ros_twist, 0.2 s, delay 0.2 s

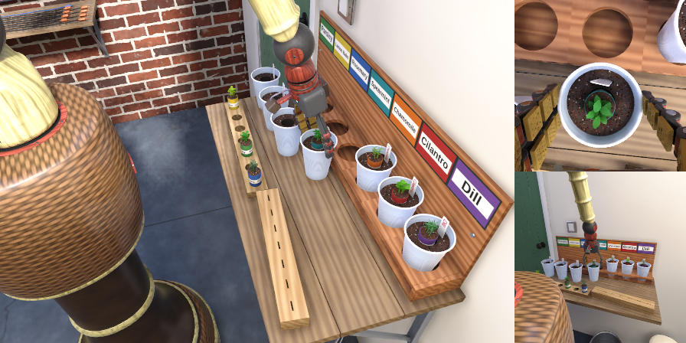R 627 -176 114, 26 -3 -97, -13 -99 0, 88. Base. Camera 168 -741 722, 32 64 -70, 86 -50 -6

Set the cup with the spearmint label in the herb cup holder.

twist: {linear: {x: 0.003, y: 0.001, z: 0.083}, angular: {x: 0.00, y: 0.00, z: 0.00}}
gripper: {position: 0.083}
cmd_vel: {linear: {x: 0.000, y: 0.000}, angular: {z: 0.00}}
